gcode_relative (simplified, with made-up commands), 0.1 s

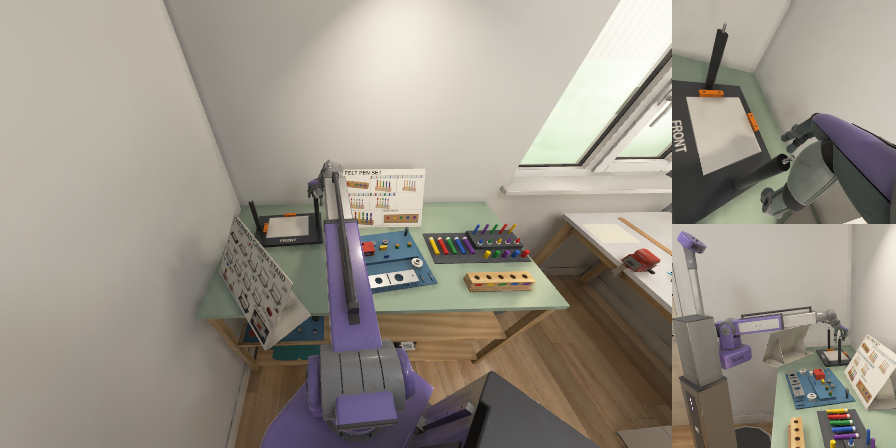R 647 -471 1015, 0 0 -100, 99 -16 0, 65, tips 15 7 122, 24 93 122, 6 82 123, -9 32 79, -18 32 70. Base. Head -49 44. Camera 11 107 1667, 48 -54 -69, -75 -66 0

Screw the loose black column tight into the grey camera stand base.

G91 G1 X0.0 Y0.0 Z0.0 A0.0 B0.0 C0.0 S58.4
M100 (thumb) 0.0 1.9 0.0
M100 (middle) 0.0 -1.5 0.0
